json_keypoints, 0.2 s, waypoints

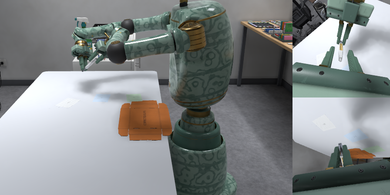R 606 -112 898, -16 67 -72, -65 -62 -43, 10. L 547 -86 950, 69 -27 -67, -66 -62 -43, 36. Base. Camera 307 1592 1405, -2 -93 -37, -100 2 0
{"right": {"points": [626.2, -193.1, 984.8, 616.1, -103.2, 904.7, 596.7, -121.7, 891.9]}, "left": {"points": [463.3, -53.6, 1030.3, 528.0, -103.6, 938.1, 565.0, -69.0, 962.4]}, "base": [0.0, 0.0, 0.000]}

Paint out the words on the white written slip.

{"right": {"points": [626.2, -193.1, 984.6, 612.9, -106.0, 902.5, 599.7, -118.7, 893.7]}, "left": {"points": [483.9, -61.5, 1010.4, 548.5, -112.0, 918.4, 585.6, -77.5, 942.7]}, "base": [0.2, -0.2, 0.000]}
